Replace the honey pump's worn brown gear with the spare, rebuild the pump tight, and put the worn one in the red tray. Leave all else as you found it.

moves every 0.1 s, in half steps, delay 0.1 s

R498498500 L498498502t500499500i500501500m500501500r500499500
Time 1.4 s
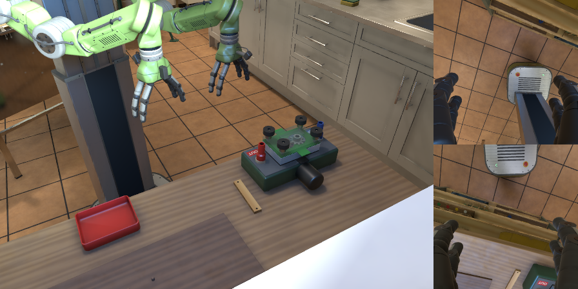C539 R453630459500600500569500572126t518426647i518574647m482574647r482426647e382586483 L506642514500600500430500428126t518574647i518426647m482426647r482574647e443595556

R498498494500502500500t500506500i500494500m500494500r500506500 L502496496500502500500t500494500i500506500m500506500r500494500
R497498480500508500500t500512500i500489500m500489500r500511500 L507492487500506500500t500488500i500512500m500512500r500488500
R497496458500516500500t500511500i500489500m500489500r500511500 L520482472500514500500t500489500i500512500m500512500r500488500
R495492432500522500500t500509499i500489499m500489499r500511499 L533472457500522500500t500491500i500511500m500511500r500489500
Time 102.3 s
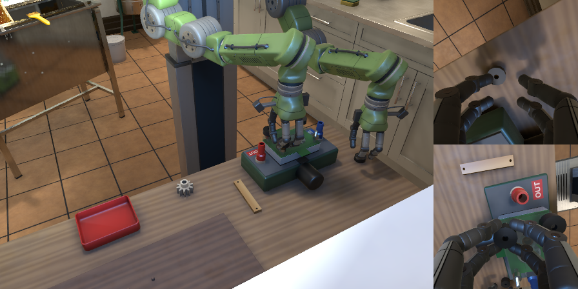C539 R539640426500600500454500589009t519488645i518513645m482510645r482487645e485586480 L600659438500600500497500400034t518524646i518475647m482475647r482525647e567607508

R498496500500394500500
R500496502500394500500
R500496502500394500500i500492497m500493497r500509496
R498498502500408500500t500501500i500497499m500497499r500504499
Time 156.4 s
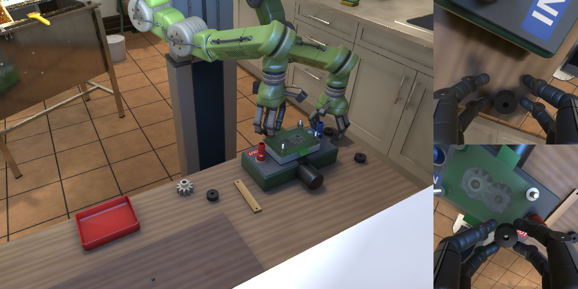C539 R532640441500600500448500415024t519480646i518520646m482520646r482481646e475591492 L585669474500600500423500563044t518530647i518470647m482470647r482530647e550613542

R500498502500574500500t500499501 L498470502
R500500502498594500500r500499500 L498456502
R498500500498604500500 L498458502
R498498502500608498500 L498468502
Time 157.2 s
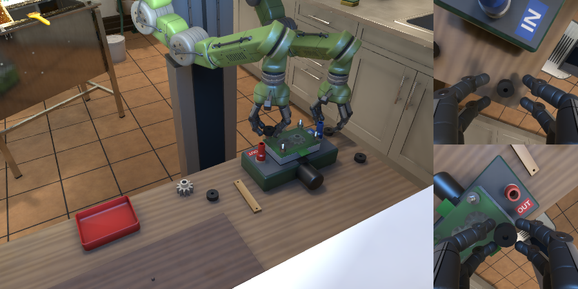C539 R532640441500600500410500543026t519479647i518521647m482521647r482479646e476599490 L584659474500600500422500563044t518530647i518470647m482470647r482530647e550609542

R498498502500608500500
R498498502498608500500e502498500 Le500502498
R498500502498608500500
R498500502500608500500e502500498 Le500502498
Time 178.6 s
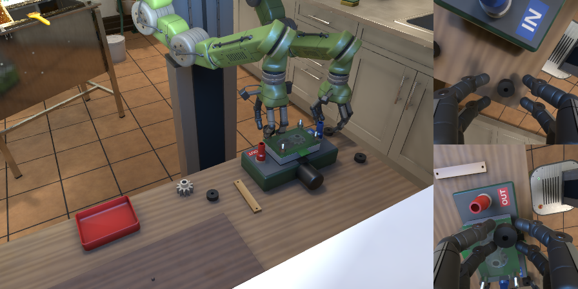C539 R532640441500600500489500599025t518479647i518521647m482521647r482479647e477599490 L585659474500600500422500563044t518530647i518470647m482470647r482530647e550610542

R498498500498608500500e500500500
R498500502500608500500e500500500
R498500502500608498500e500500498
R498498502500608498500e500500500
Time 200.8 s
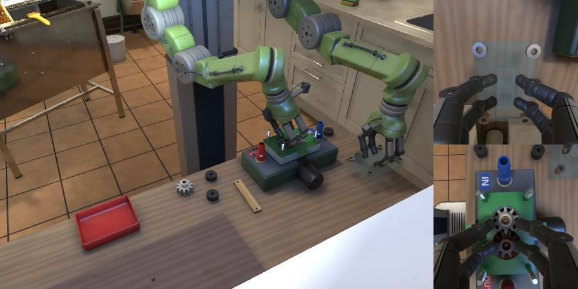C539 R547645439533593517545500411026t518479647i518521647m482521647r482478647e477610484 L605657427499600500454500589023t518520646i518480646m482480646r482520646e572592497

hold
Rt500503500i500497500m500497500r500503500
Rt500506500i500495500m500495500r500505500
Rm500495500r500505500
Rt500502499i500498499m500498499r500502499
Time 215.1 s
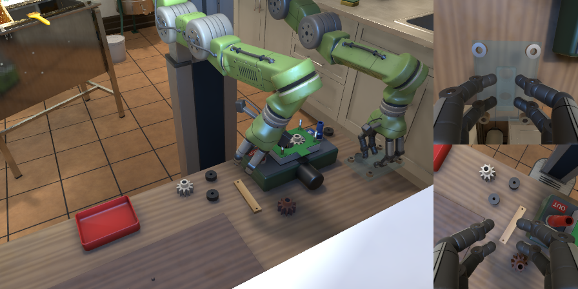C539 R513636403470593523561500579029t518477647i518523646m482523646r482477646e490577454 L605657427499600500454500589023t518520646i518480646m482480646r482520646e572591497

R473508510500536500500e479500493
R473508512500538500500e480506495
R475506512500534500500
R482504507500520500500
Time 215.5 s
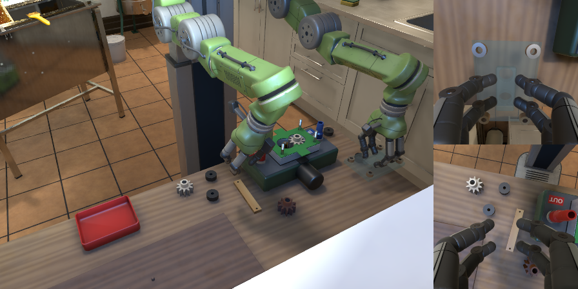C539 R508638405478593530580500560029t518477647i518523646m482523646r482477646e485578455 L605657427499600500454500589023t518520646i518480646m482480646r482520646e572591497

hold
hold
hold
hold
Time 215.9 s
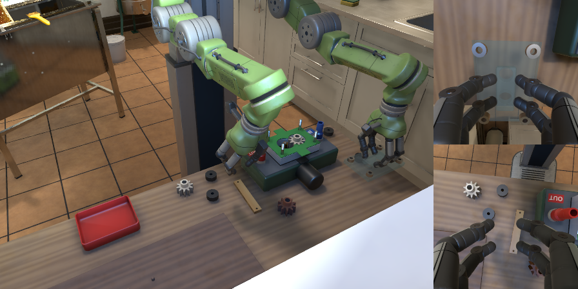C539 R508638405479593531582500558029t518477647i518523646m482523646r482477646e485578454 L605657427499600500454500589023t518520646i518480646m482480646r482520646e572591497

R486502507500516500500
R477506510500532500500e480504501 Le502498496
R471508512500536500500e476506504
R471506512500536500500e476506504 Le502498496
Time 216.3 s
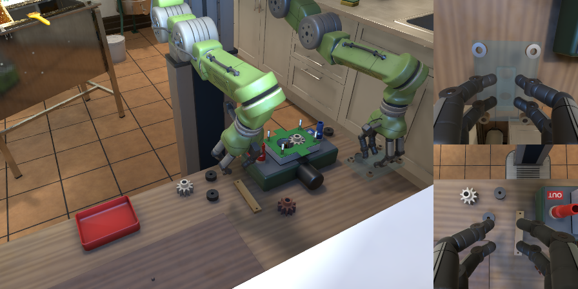C539 R504639406484593534591500542029t518477647i518523646m482523646r482477646e481579455 L605657427499600500454500589023t518520646i518480646m482480646r482520646e572591497

R473508512500538500500e476510506
R473508512500538500500e476510506 Le502500496
R475508512500536500500e477512508
R475508512500536500500e477510510 Le502500496
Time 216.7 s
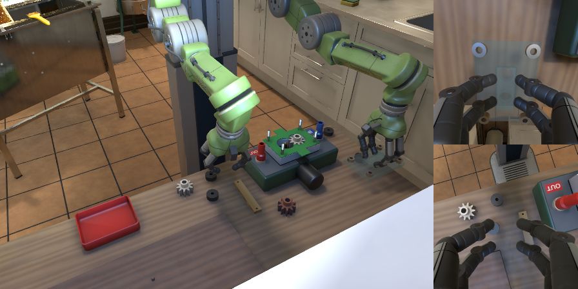C539 R499641408494593537599500515029t518477647i518523646m482523646r482477646e475582458 L605657427499600500454500589023t518520646i518480646m482480646r482520646e572592497

R473508512500536500500e475512512
R473508512500536500500e477514514 L498496504
R473508512500536500500e477514514
R473508512500536500500e477510516 Le502498496
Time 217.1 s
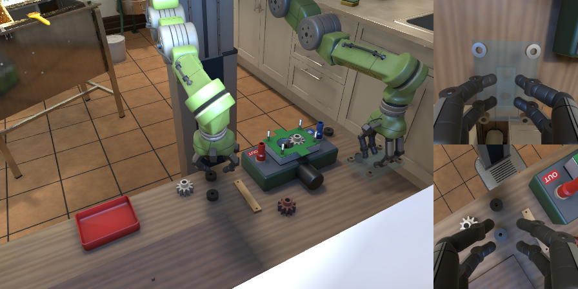C539 R493643410505593537599500487029t518477647i518523646m482523646r482477646e470584462 L605657427499600500454500589023t518520646i518480646m482480646r482519646e572592497

R473510514500536500500e477514518
R475508512500536500500e479516520
R475508512500536500500e479514520
R475508512500536500500e480512522
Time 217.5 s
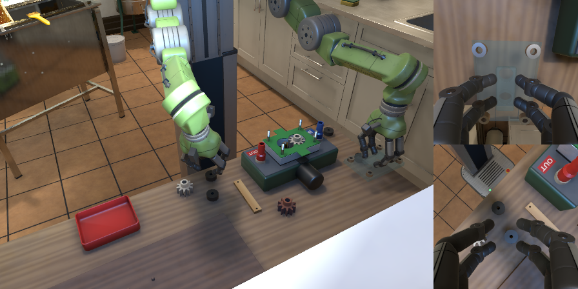C539 R488646412515593535592500461029t518477647i518523646m482523646r482477646e465587467 L605657427499600500454500589023t518520646i518480646m482480646r482520646e572593497

R473508514500536500500e482518523
R473508514500536500500e482524523 Le502494496
R475508514500536500500e484524525
R475508512500536500500
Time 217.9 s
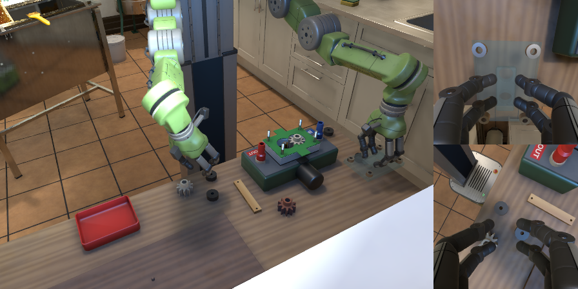C539 R483648414524593529578500437029t518477647i518523646m482523646r482477646e460592473 L605656427499600500454500589023t518520646i518480646m482480646r482519646e572592497

R473508512500536500500 Lt500494498r500488496
R475508512500536500500
R477510514500534500500
R477508512500532500500
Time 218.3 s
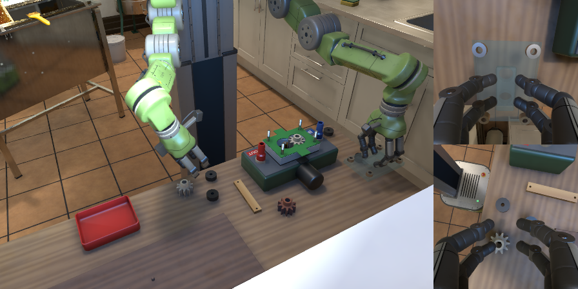C539 R478650416531593522558500419029t518477647i518523646m482523646r482477646e457598480 L605657427499600500454500589024t518520646i518480646m482480646r482519646e572592497

R481506511500528500500
R487502509500520502500
R492502505500510500500
R498500502
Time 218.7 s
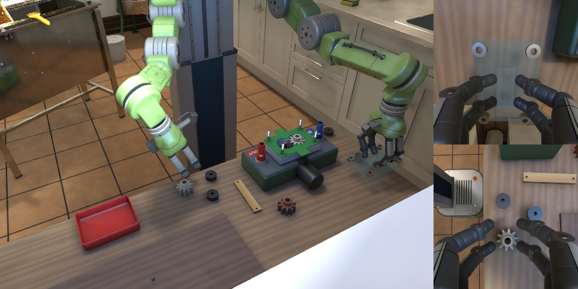C539 R475651417534593517545500411029t518477647i518523646m482523646r482477646e456601484 L605657427499600500454500589024t518520646i518480646m482480646r482519646e572592497

R500498502500500500500
hold
R500500502500498500500
R500506502500492500500
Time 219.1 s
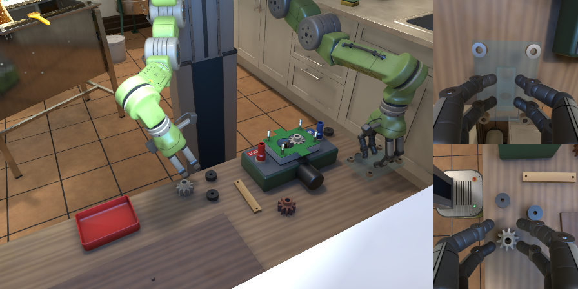C539 R475651417534593517545500411029t518477647i518523646m482523646r482477646e456601483 L605657427499600500454500589024t518520646i518480646m482480646r482519646e572592497

R498514502500484500500
R498524502500480502500
R500532500500480502500
R500534500500486500500
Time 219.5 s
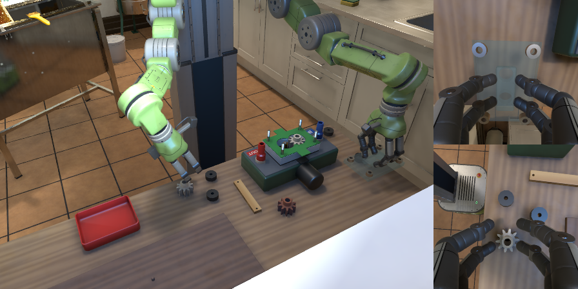C539 R475656417530593522557501418029t518477647i518523646m482523646r482477646e457601481 L605657427499600500454500589024t518520646i518480646m482480646r482519646e572592497

R500528502
R498522504
R498516502498500500500
R498510502
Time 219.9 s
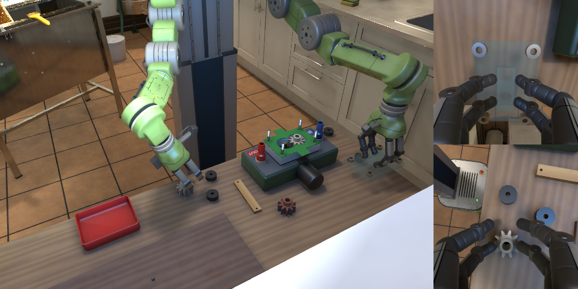C539 R475662417530593523559501419029t518477647i518523646m482523646r482477646e457603480 L605657427499600500454500589024t518520646i518480646m482480646r482519646e572592497

hold
hold
R500498504t500503500i500498500m500498500r500502500
Rt500505500i500496500m500495500r500504500
Rt500505500i500496500
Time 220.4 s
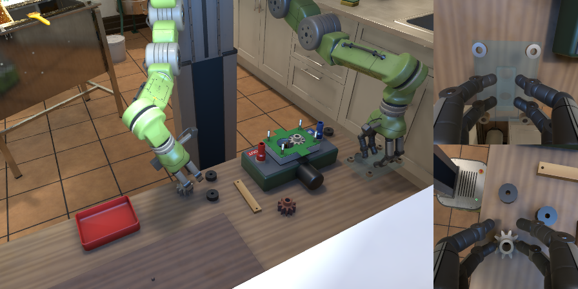C539 R475662417530593522559500419026t518480647i518521646m482521646r482478646e457604481 L605657427499600500454500589024t518520646i518480646m482480646r482519646e572592497

Rt500505500i500496500m500495500r500504500
Ri500495500m500496500r500504500
Rt500501500i500499500m500499500r500502500
Rt500503498i500495498m500495498r500505498
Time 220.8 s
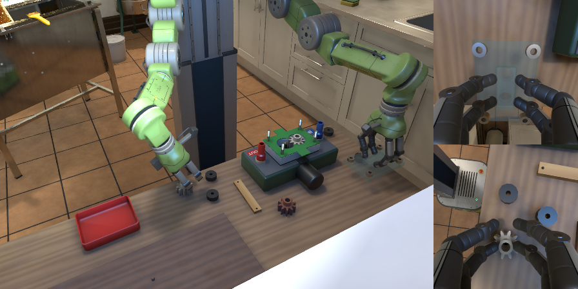C539 R475662417530593522559500419016t518484647i518517646m482517647r482482647e457604481 L605657427499600500454500589024t518520646i518480646m482480646r482519646e572592497

Rt500507497i500491496m500490496r500510496
Rt500509496i500489495m500487495r500513495
Rt500506498i500491497r500512496
Ri500496499
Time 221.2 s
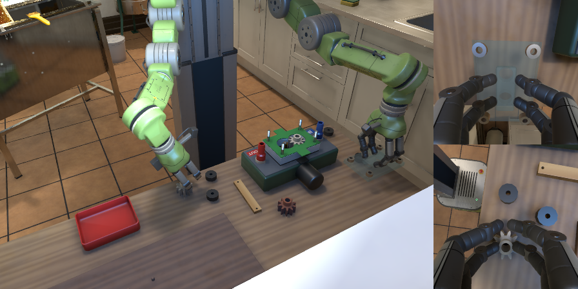C539 R475662417530593522559500419000t518492643i518507642m482516646r482484646e457604481 L605657427499600500454500589024t518520646i518480646m482480646r482519646e572592497

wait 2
Rt500493503i500508504m500499501r500502501
hold
R500498502
R502500502m500497500r500503500
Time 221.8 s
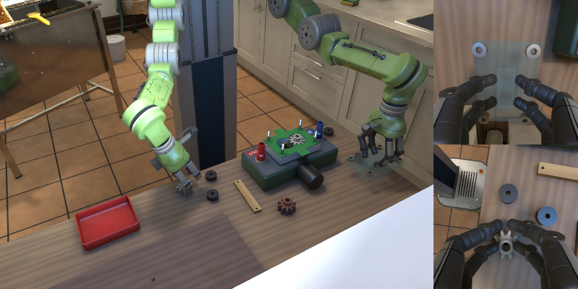C539 R475662417530593522559500419010t518486646i518513646m482517647r482483647e457604481 L605657427499600500454500589024t518520646i518480646m482480646r482519646e572592497

R502500502r500504500
Rm500496499
Rm500496499
Rr500505499
Rm500495498r500505498
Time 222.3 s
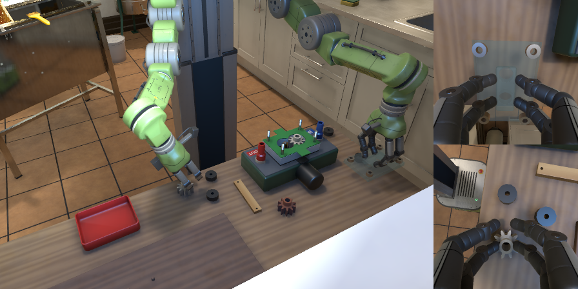C539 R475662417530593522559500419013t518485646i518514646m482517647r482484648e457604480 L605657427499600500454500589024t518520646i518480646m482480646r482519646e572592497

R500490502
R502476504m500494498r500505498
R517456509
R537442513500502500500m500493498
R556434520500504500500r500506497
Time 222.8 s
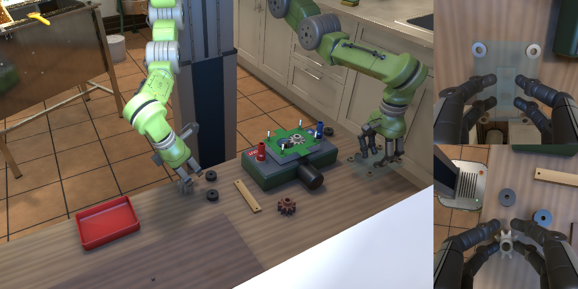C539 R477656418530593522559500419013t518485646i518514646m482517647r482484647e458601482 L605657427499600500454500589024t518520646i518480646m482480646r482519646e572592497

R566430523500506500500
R570428525500506500500r500507497e517472509 Le502500496
R572430525500506498500m500492497
R574434525502506498500
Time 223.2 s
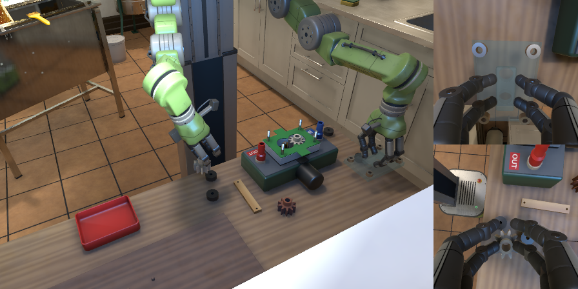C539 R492641422530593520555500417013t518485646i518514646m482517647r482484647e461596485 L605657427499600500454499589024t518520646i518480646m482480646r482519646e572593497

R576440526
R584452528500504498500r500508497
R590466529500506498500m500492497e524502496
R595482531500506498500m500491497e528504496
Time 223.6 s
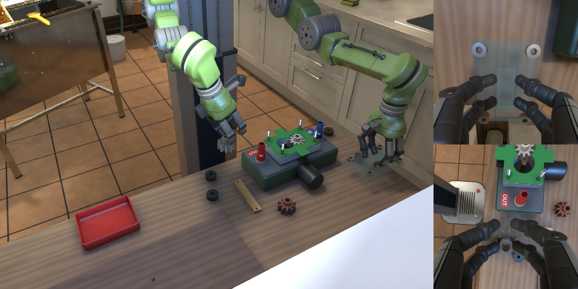C539 R510630427531593519552500415013t518485646i518514646m482516647r482484647e466594485 L605657427499600500454500589024t518520646i518480646m482480646r482519646e572593497

R595492533500506498500 Le502492498
R595498533500506498500r500509497
R595498531500506498500r500509498
R588500530m500490497
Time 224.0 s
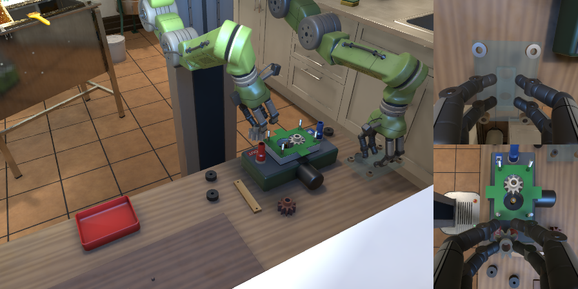C539 R531628434532593518548500412013t518485646i518514646m482516647r482484647e473598484 L605657427500600500454500589024t518520646i518480646m482480646r482519646e572592497

R578498526500504498500
R558498520500504498500r500510497
R535498513
R515500507r500511496
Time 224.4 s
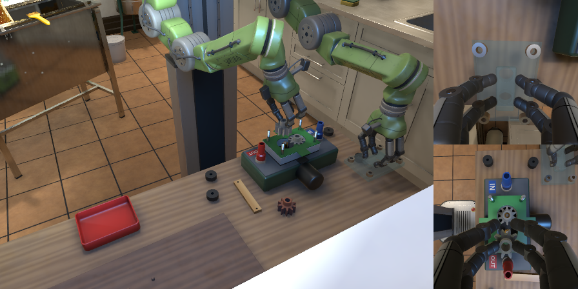C539 R546628439532593518546501411013t518485646i518514646m482516647r482483647e479599483 L605657427499600500454500589024t518520646i518480646m482480646r482519646e572592497

Rm500490496
hold
Rm500489496r500511496
hold
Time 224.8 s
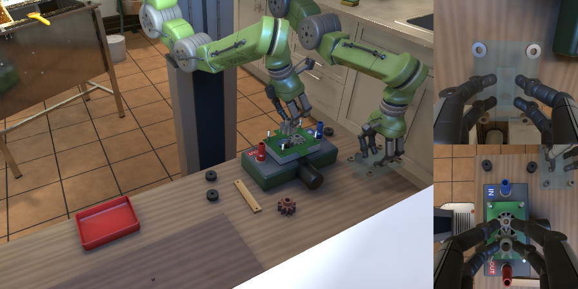C539 R547628439533593517546500411013t518485646i518514646m482516647r482484647e479600482 L605657427499600500454500589024t518520646i518480646m482480646r482519646e572592497

R498498502r500512496
R498504502500502500500
R496514500500502502500r500512495
R496524500
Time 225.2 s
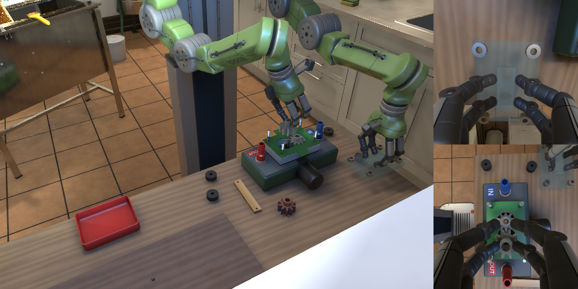C539 R547630439533593517545501411013t518485646i518514646m482516647r482484647e479600483 L605657427499600500454500589024t518520646i518480646m482480646r482519646e572592497

R496532500m500488495
R496532502500500500500r500512495
R496528502r500513495
R498518502
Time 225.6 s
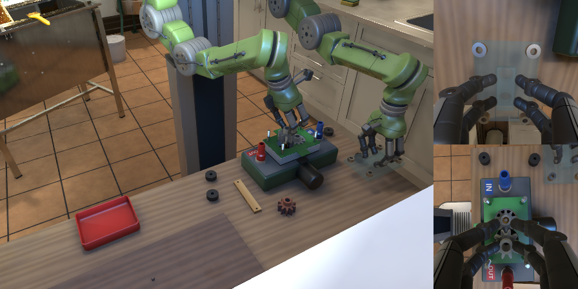C539 R547637439532593518545501411013t518485646i518514646m482516647r482484647e478604483 L605657427499600500454500589024t518520646i518480646m482480646r482519646e572592497

hold
R498500502m500487495
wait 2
Rr500514495
Rm500486495
hold
R500498502
hold
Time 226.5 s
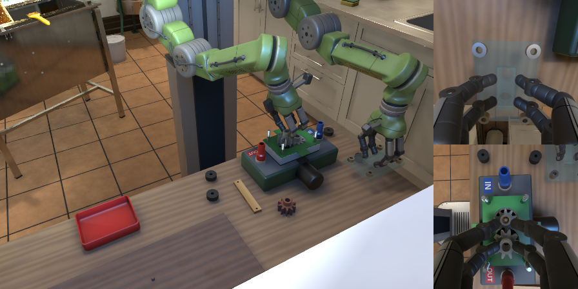C539 R547638439532593517545501411013t518485646i518514646m482516647r482484647e478604484 L605657427499600500454500589024t518520646i518480646m482480646r482519646e572592497

hold
Rr500515495
Rm500485495
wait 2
Rr500515494
R496498502
Rm500484494
